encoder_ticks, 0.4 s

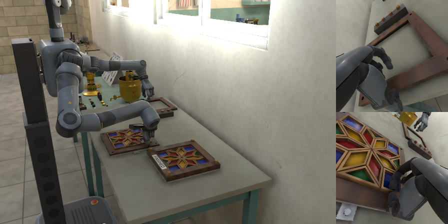R joints -22 48 5 119 84 -72 -64, 368 -321 838, 2 8 -100, 34 94 8, 0, tips 17 34 107, 25 57 108, 6 45 64, -14 43 56. L joints 43 41 -30 55 92 -77 -80, 628 294 847, 1 -2 -100, -14 99 -2, 28, tips 17 -16 108, 27 -77 109, 6 -44 75, -13 -40 67. Torso joints 710. Base. Camera -137 -1606 1547, 41 84 -37, 90 -44 -2
1792,2589,2110,3401,3004,1227,1318,0,17,34,107,25,57,108,6,45,64,-14,43,56,2533,2520,1706,2678,3093,1168,1134,28,17,-16,108,27,-77,109,6,-44,75,-13,-40,67,710,0,0,2048

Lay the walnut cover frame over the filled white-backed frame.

1791,2607,2142,3450,3022,1204,1367,17,17,22,108,26,71,109,6,44,72,-13,41,65,2533,2520,1706,2677,3093,1168,1133,27,17,-16,108,26,-76,109,6,-44,75,-13,-40,66,710,0,0,2048
